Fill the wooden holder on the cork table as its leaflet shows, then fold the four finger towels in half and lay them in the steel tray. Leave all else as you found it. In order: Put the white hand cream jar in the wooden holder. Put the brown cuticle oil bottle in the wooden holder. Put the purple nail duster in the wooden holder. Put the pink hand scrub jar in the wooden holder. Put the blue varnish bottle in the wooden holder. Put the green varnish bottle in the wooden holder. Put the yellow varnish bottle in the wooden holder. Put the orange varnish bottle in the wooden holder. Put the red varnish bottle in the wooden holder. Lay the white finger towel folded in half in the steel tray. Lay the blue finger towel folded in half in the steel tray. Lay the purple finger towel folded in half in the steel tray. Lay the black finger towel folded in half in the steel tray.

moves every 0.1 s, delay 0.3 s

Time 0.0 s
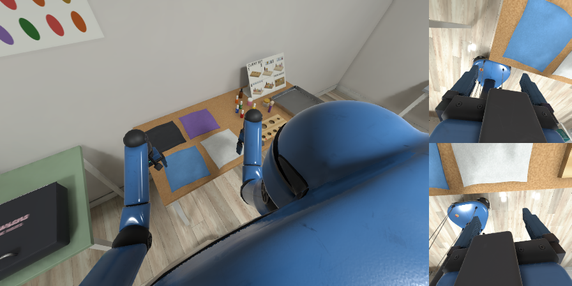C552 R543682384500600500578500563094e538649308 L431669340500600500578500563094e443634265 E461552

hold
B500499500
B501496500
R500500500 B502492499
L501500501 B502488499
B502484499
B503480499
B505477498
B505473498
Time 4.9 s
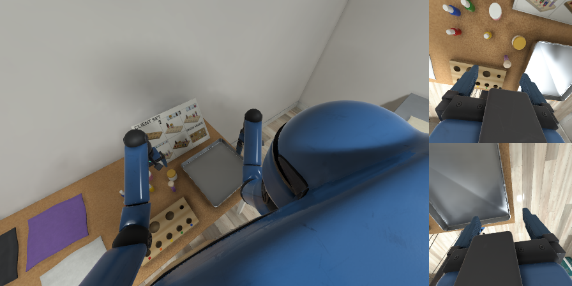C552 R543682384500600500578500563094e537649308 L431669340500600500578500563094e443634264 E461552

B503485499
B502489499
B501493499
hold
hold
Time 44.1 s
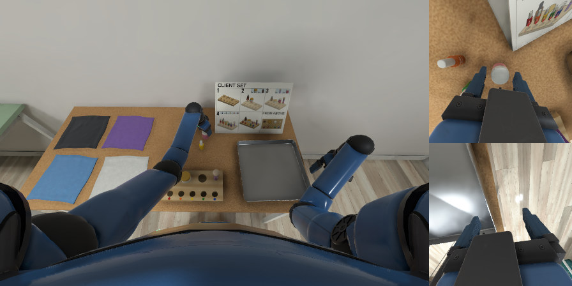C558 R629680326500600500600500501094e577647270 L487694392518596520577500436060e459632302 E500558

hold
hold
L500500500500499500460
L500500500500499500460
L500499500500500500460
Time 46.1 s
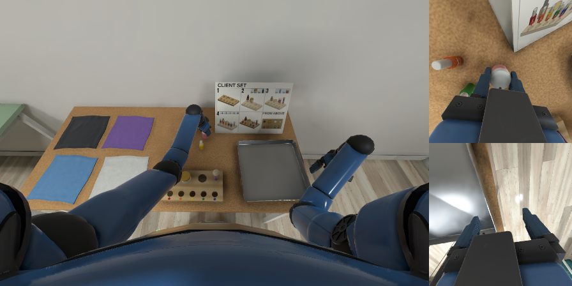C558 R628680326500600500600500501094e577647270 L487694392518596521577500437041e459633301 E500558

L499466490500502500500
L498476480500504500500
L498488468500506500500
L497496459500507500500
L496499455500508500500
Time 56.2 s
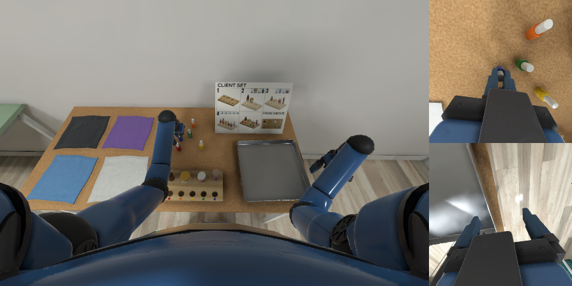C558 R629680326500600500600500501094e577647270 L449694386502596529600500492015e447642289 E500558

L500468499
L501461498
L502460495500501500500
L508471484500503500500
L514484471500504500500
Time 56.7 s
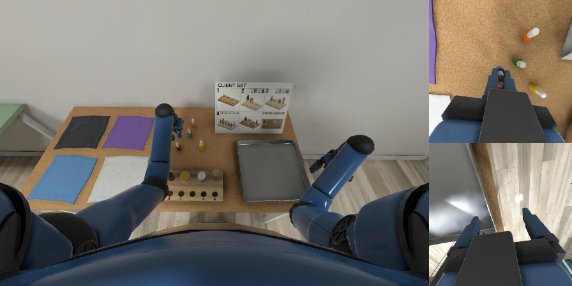C558 R629680326500600500600500501094e577647270 L449681386502596529600500492015e447641290 E500558

L519493462500505500500
L521496458499506500500
L521498457499507500500
L521499457500507500500
L520500457500506499500
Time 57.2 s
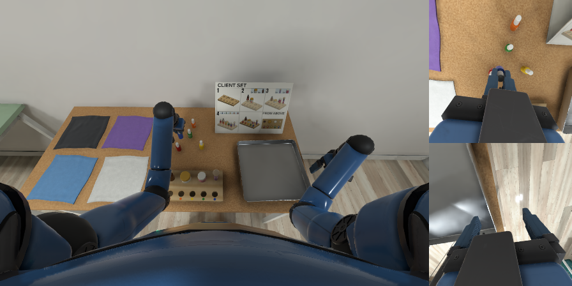C558 R629680326500600500600500501094e577647270 L456670372504595530599500486015e449645283 E500558

L519501456499506499500
L519502456499505500500
L519501456499505500500
L518501456500505500500
L518501456500505500500
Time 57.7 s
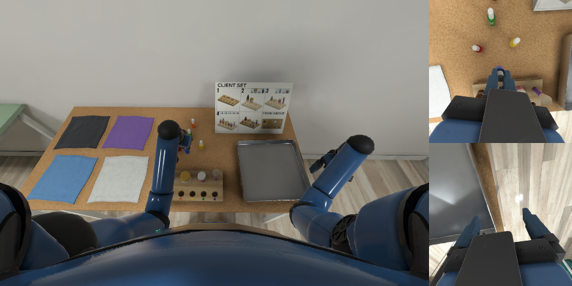C558 R629680326500600500600500501094e577647270 L467669349508595529597500474015e450651265 E500558

L518501456499505499500
L518502456499504499500
L523503460499503500500
L528504465500503500500
L534506470
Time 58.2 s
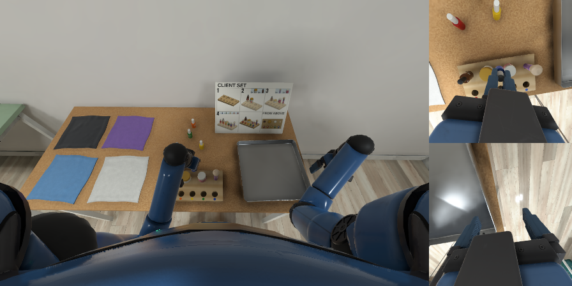C558 R628680326500600500600500501094e577647270 L477669325510595528594500466015e447653245 E500558

L537509474
L536512477
L531516480
L520521487
L508524494
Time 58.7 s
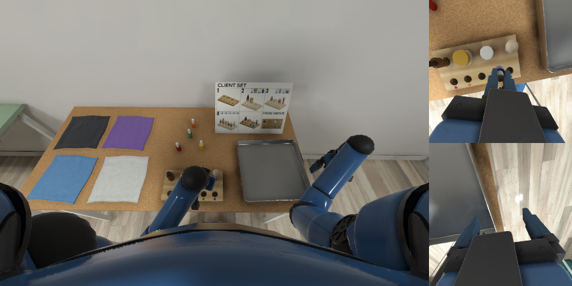C558 R629680326500600500600500501094e577647270 L494673308510595528593501463015e440652238 E500558

L502521498
L501514500
L500507500
hold
hold
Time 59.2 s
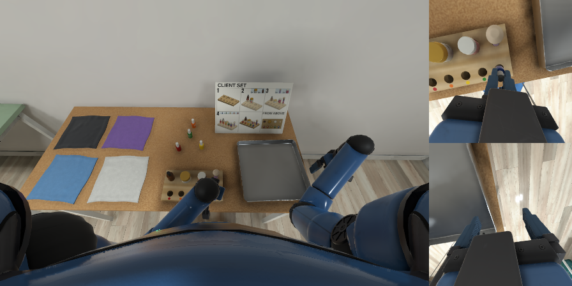C558 R629680326500600500600500501094e577647270 L501683303511595528593500463015e437652237 E500558

hold
L500501500
L501503500499500500500
L501504500
L501505500
L500506500
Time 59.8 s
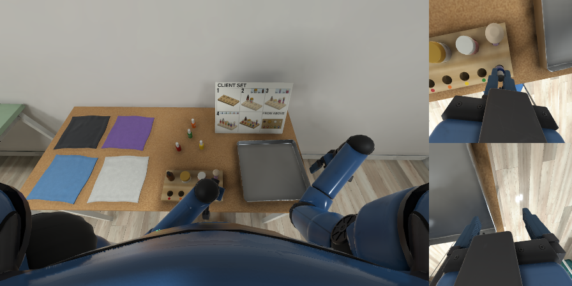C558 R628680326500600500600500501094e577647270 L501685303511595528593500463015e437652237 E500558

L500505500
L500505500
L500505500
L500505500
L500505500
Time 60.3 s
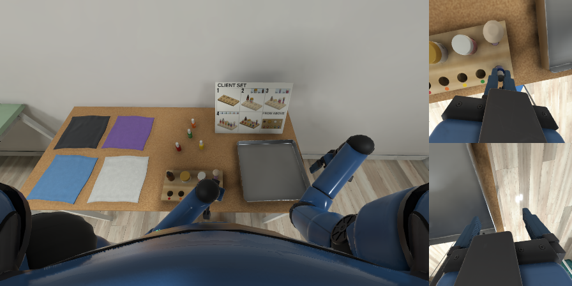C558 R628680326500600500600500501094e577647270 L502688303511596527593500463015e437652237 E500558

L500505500
L500505500
L500505500
L500504500
hold
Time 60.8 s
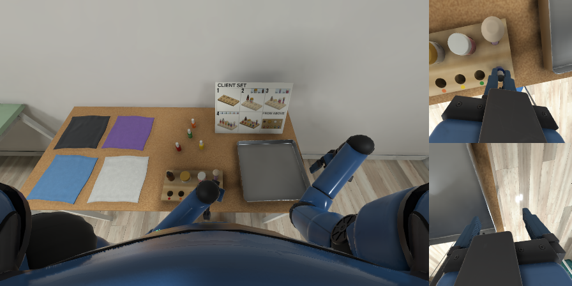C558 R628680326500600500600500501094e577647270 L502691303511596527593500463015e436652236 E500558

L500500500
hold
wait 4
L500500500500500500519
hold
hold
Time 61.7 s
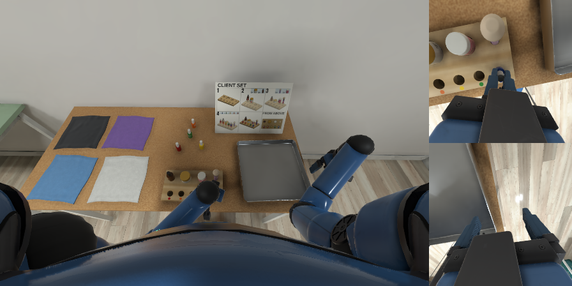C558 R629680326500600500600500501094e577647270 L502692304511596527593500463015e436652236 E500558

hold
hold
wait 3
L500492499
L500483500
L500474501
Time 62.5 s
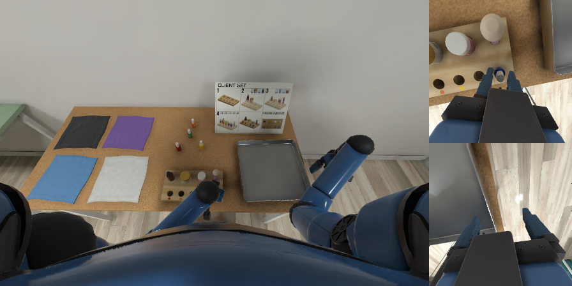C558 R629680326500600500600500501094e577647270 L502692303511596527593500463034e436652236 E500558

L497469503
L490472511500498501500
L481479522500497501500
L474486531500497500500
L470491536500496500500
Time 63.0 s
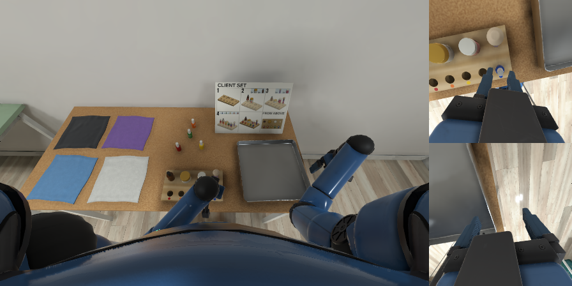C558 R628680326500600500600500501094e577647270 L500680305511596527593500463034e438652238 E500558

L469494538500495500500
L470496538500496501500
L475498541500496501500
L481500544
L485503546501497501500
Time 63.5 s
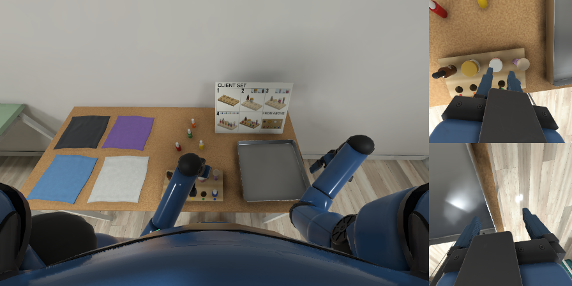C558 R629680326500600500600500501094e577647270 L484674325509596527596499471034e447653245 E500558

L487504548501497501500
L487504548501497500500
L487504548501497500500
L487504548
L488504548500498500500
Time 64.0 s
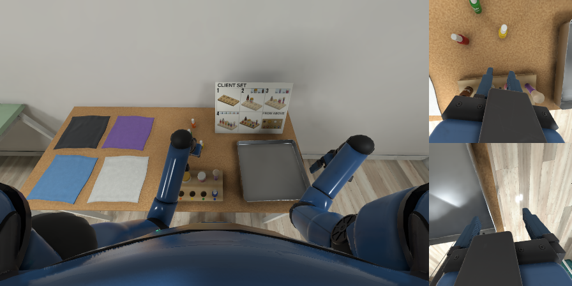C558 R628680326500600500600500501094e577647270 L475675347507596528597500475034e451652259 E500558

L488504547500497500500
L488504548501497500500
L488505548501498501500
L488505545501498501500
L491508535501498500500
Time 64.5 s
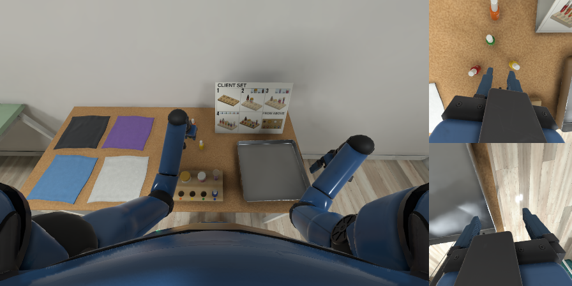C558 R628680326500600500600500501094e577647270 L467677376506596528598500481034e453644284 E500558

L494512523
L498513511
L500512503
L501507500
hold
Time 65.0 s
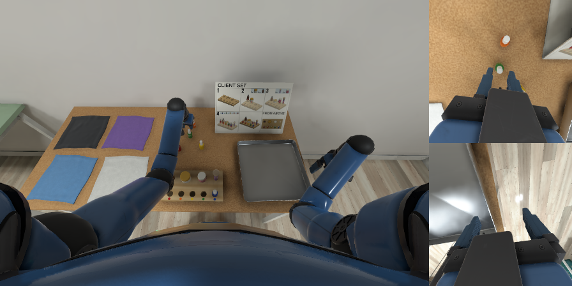C558 R629680326500600500600500501094e577647270 L462682392505596528599500483034e452637296 E500558

hold
hold
L500503500
L500506500500499500500
L500510500
L500513500
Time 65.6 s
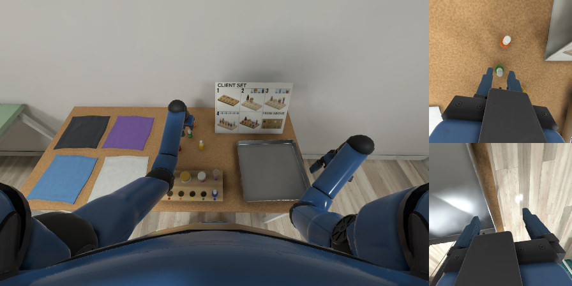C558 R628680326500600500600500501094e577647270 L463685392505596529599500483034e452637296 E500558

L500514500
L500513499
L500509499
L500506500
hold
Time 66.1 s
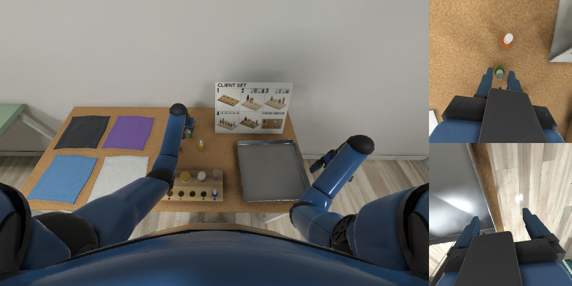C558 R628680326500600500600500501094e577647270 L463691393504596529599500484034e452638296 E500558

hold
L500499500500500500466
hold
hold
hold
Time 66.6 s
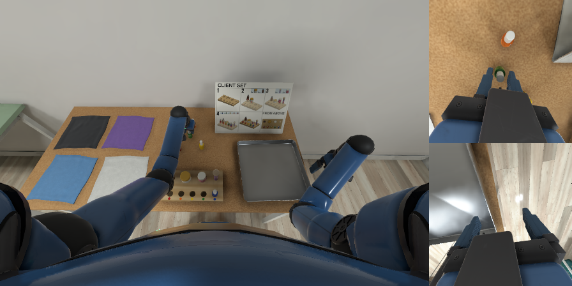C558 R629680326500600500600500501094e577647270 L463694392504596529599500484034e452638296 E500558

hold
hold
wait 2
L500493500
L500484500
L500475500
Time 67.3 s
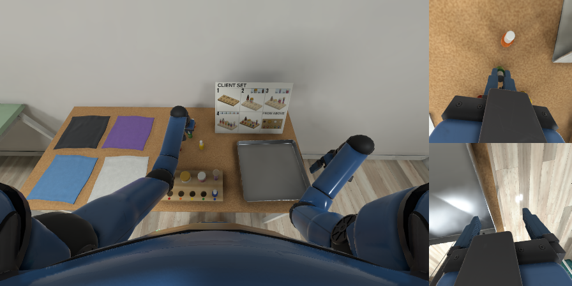C558 R629680326500600500600500501094e577647270 L463694392504596529599500484015e452638296 E500558

L500468499
L501465494
L502467488500501500500
L504477475500502500500
L506488462500502500500
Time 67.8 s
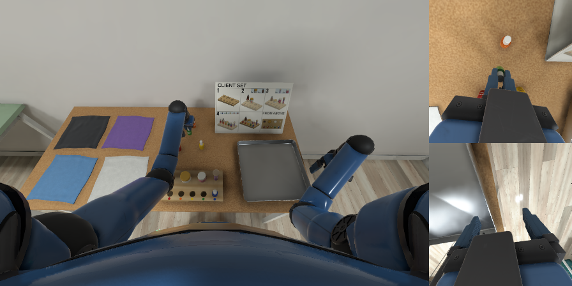C558 R629680326500600500600500501094e577647270 L463683392504596529599500484015e452637296 E500558

L507495455499503500500
L508496453499503500500
L508497453500503499500
L509498454500503499500
L510499454499503500500
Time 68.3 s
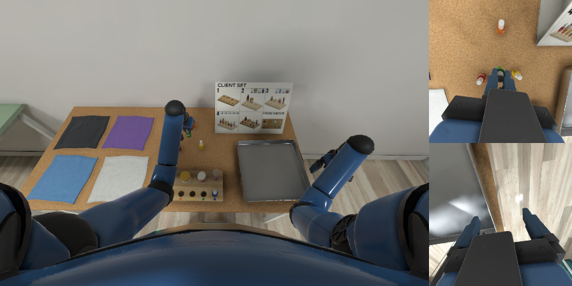C558 R629680326500600500600500501094e577647270 L466672375506596529598500480015e452645281 E500558

L510499454
L511500454499502500500
L512500454499503500500
L512500454500503500500
L511500454500502500500
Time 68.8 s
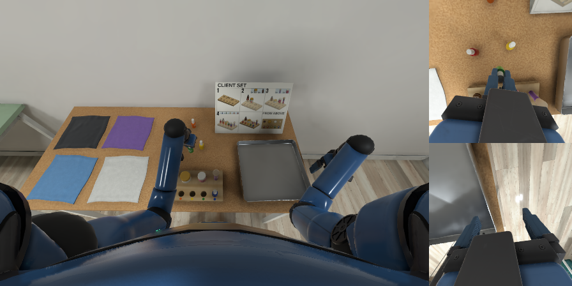C558 R629680326500600500600500501094e577647270 L470671352507596529597500476015e451651265 E500558

L511500454499502500500
L512501454499502499500
L515503456500502499500
L517506458
L518512463
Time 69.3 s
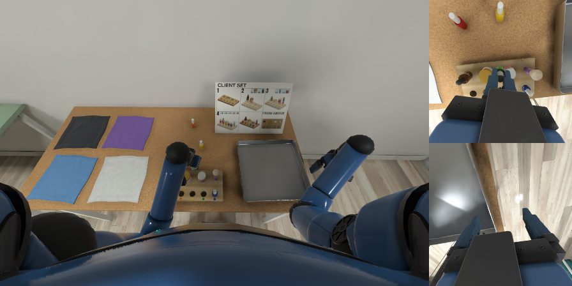C558 R629680326500600500600500501094e577647270 L478670325508596528596500471015e445653241 E500558

L518517469
L512523481
L505525492
L502521498
L501514499
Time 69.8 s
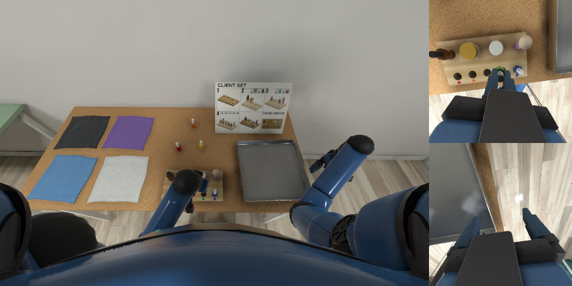C558 R629680326500600500600500501094e577647270 L486675306509595529596500470015e436651231 E500558

L500507499
hold
hold
hold
L500500500
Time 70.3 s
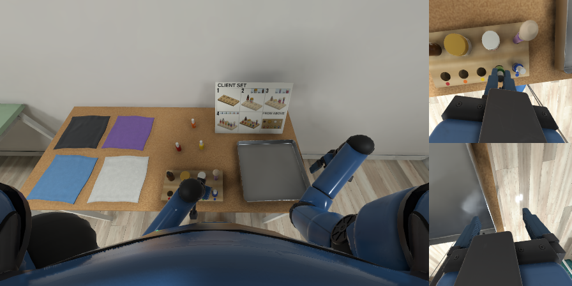C558 R629680326500600500600500501094e577647270 L488685304509595528595500470015e432650228 E500558

L500503500499500501500
L500505500
L500505501
L500505500
L500505500
L500505500
